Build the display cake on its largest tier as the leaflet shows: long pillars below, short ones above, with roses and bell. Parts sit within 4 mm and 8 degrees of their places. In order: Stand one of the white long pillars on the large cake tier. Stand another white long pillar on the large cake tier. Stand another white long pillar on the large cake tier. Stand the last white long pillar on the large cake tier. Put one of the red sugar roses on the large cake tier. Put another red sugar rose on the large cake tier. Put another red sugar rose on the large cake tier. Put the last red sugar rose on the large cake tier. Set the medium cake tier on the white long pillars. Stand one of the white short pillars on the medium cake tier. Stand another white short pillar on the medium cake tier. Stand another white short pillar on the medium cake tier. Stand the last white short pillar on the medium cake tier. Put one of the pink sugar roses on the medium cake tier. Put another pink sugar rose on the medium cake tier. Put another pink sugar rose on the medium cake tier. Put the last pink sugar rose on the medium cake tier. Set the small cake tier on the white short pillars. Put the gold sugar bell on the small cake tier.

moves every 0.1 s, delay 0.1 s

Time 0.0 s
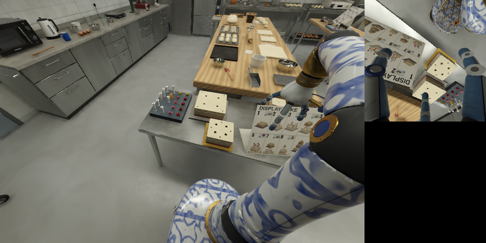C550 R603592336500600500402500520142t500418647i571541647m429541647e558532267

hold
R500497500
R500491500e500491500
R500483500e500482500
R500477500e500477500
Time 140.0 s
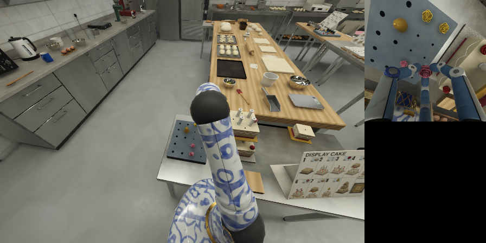C550 R542656374500600500598500478022t500482646i516510645m483510646e521553305

R533459506499509500500
R533459506499509499500
R533459506500510499500
R533459506500510500500
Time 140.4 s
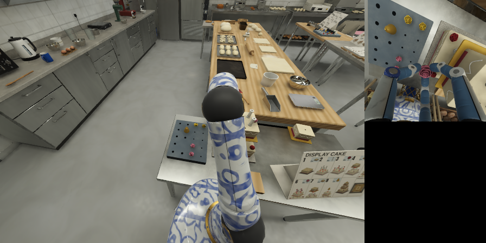C550 R556638376500600500594500465022t500482646i516510645m483510646e528550304

R533459506499510500500
R533460506499510500500e514504509
R534461506500510500500m523488486
R537464507500510500500
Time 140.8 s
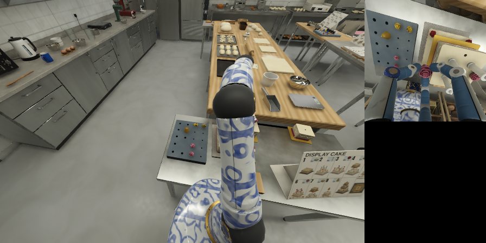C550 R570620379500600500587500451022t500482646i516510645m483510646e535550305

R543474508500511500500
R546487509500511500500
R542502508500509500500
R532515506500506500500
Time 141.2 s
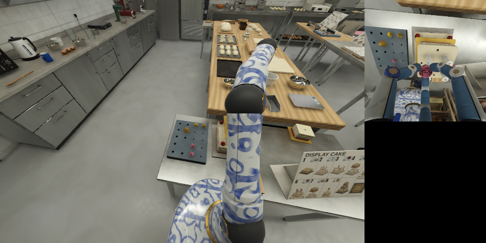C550 R590609382500600500578500437022t500482646i516510645m483510646e549557314

R518529504
R507537502501501500500
R502532501
R500522500
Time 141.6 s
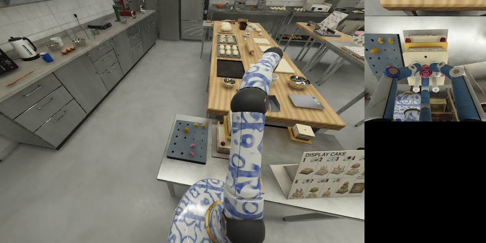C550 R597621383499600500575500434022t500482646i516510645m483510646e550560316

R500511500500500499500
Rt500518491i480486488
R500500500
hold
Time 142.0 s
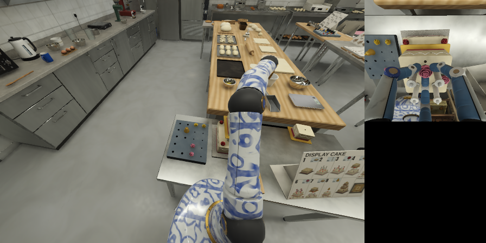C550 R597626383500600500575500434022t500482646i516509645m483510646e550560317

R500500500
R500505500501500501500
R500509501501500503500
R501510500
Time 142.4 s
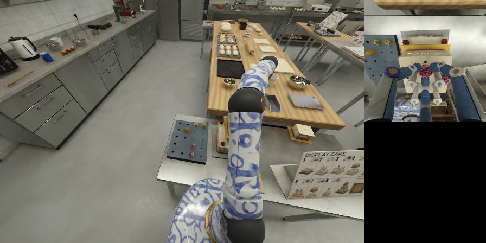C550 R597627383499600501575501434022t500482646i517509646m483510646e550560317

R501510500
R499510500
R499510500
R500509500
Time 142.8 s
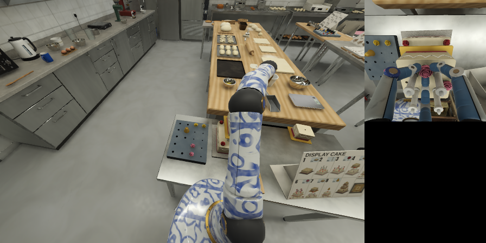C550 R597631383498600501575502434022t500482646i517509646m483510646e550561317

R500508500
hold
R500501500
hold
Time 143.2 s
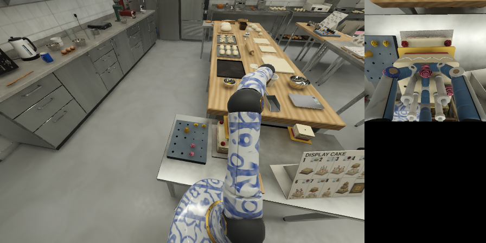C550 R597634383498600501575502434022t500482646i517509646m484510646e550562318

hold
Rt500509496i489493495m512494495
R500499500t500501500i499500500m501500500
Rt500499500i501500500m499500500
R500499500t500498500i501500500m499501500
Rt500498499i501500499m499501499
R500497500t500498499i502501499m498501499
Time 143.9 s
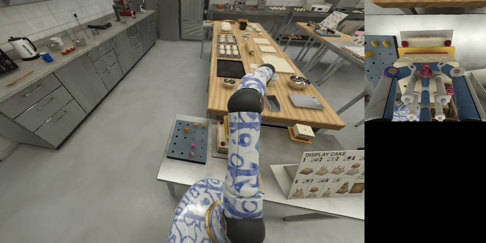C550 R597634383498600501575502434026t500480646i519510646m482511646e550562318

R500490500t500494500i506504500m494503500
R501482499t500494501
R500469499t500495501
R498459499e503496496
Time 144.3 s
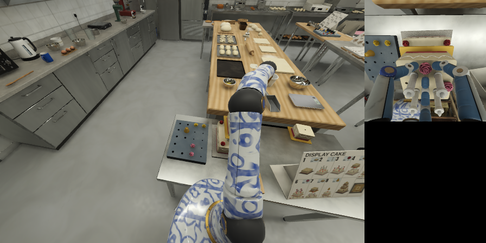C550 R597630383498600501575502434036t500474646i523513646m477513646e550561317

R493461497500498500500e500494496
R486468495499496500500t500499500
R474483490499492500500
R462496486500488500500
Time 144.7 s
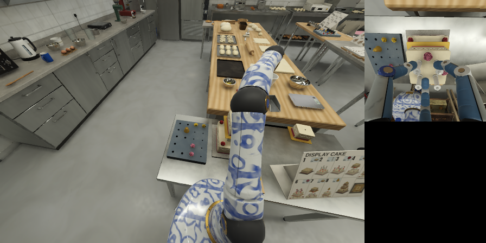C550 R593613382498600501577502437041t500472647i525514646m476514646e547555312

R455507483500484500500
R455513482500482500500
R458523484499482500500
R460532485499482500500
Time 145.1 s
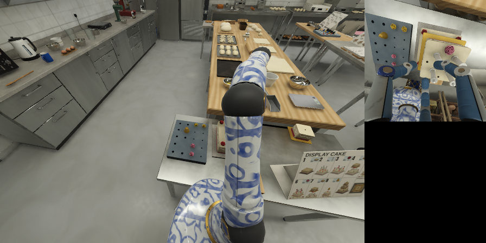C550 R575617375498600501590502457041t500472646i525514646m476514646e536546302

R464537487500484500500
R467539487500484499500
R467540487500484499500
R467540487500485500500
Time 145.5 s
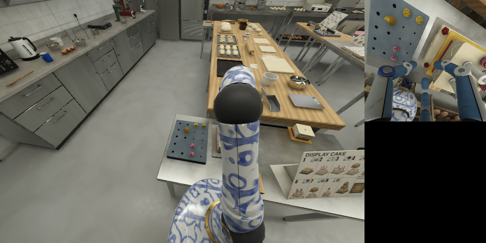C550 R561631370499600500597501477041t500472646i525514646m475514646e531544298

R468540487500485500500
R468540487500485500500e485505501
R468539488500486500500
R467540488500486500500
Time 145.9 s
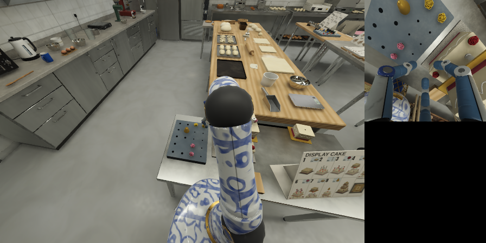C550 R547649365500600500600500500041t500472646i525514646m475514646e526545297

R468540488501487500500
R467540487501488500500
R469537488500490500500
R471535489500491500500
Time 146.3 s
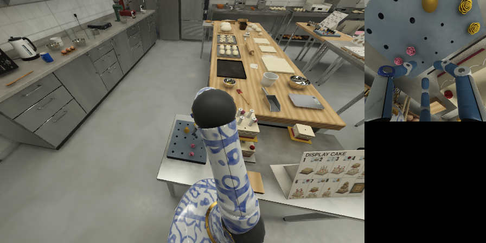C550 R531668359500600500598500522041t500472646i525514646m475514646e518551301

R478527492500493500500
R486517494
R494508497501499501500
hold
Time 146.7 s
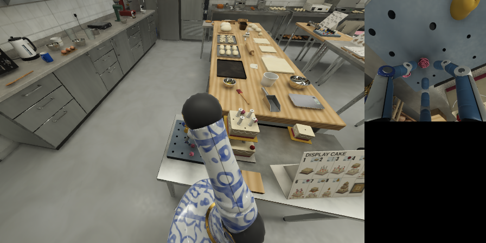C550 R522679356501600500596499529041t500472646i525514646m475514646e515554303

hold
R500499500
hold
R500504500
R501511500
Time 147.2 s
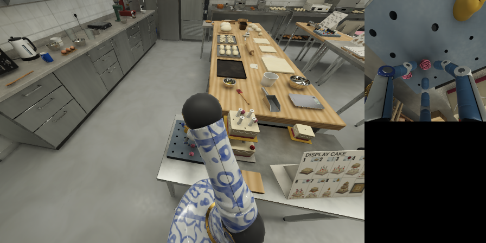C550 R522679356500600500596500530041t500472646i525514646m475514646e515554303

R501515500
R500514500
R500510500
hold
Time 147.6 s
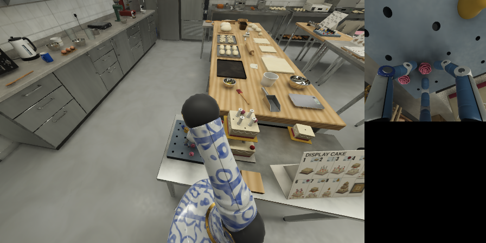C550 R523685356500600500596500530041t500472646i525514646m475514646e515557307

hold
hold
R500500500t500505500i496498500m504497500
R500501500t500510500i491495500m509495500
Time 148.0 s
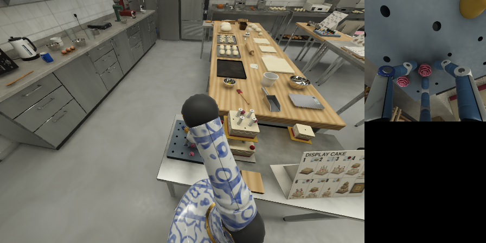C550 R523685356500600500596500530041t500472646i525514646m476514646e515557307

Rt500504498i495497498m505497498
R500501500t500501500i499500500m501500500
Rt500503500i501500500m499500500
R500498500t500507498i492495497m509495497
